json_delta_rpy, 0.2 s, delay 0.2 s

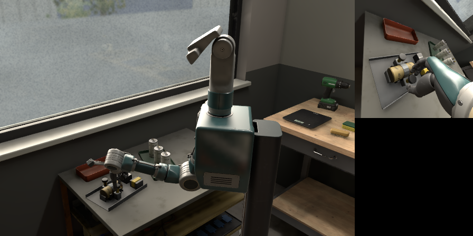R 502 -290 899, 1 -1 -100, 18 -98 1, 34, tips 15 22 124, 24 72 125, 6 72 125, -10 40 66, -21 39 60. Base. Camera 31 973 1800, 14 -91 -39, -99 -16 1

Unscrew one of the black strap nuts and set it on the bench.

{"arm": {"position": {"x": -0.1, "y": 0.1, "z": 0.6}, "rotation": {"roll": -0.2, "pitch": 0.3, "yaw": 2.0}, "grip": 0.23, "thumb": {"thumb_x": -0.2, "thumb_y": 7.6, "thumb_z": 0.0}, "index": {"index_x": 0.0, "index_y": -8.1, "index_z": 0.0}, "middle": {"middle_x": 0.0, "middle_y": -8.0, "middle_z": 0.0}}}
